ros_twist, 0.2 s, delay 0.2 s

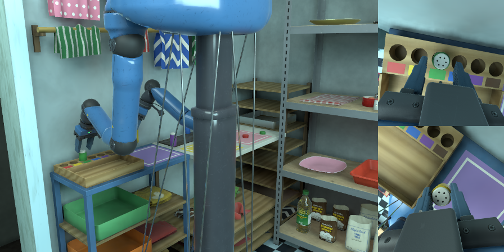R 440 -80 890, 30 30 -91, 70 -71 0, 34. L 548 138 829, 42 -1 -91, -1 -100 0, 48. Base. Camera -889 970 1323, 66 -71 -24, -74 -68 -1

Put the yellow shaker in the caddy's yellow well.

right_twist: {linear: {x: 0.000, y: 0.000, z: 0.000}, angular: {x: 0.00, y: 0.00, z: 0.00}}
right_gripper: {position: 0.000}
left_twist: {linear: {x: -0.094, y: 0.097, z: 0.067}, angular: {x: -0.08, y: -0.30, z: -0.39}}
left_gripper: {position: 0.053}
cmd_vel: {linear: {x: 0.000, y: 0.000}, angular: {z: 0.00}}
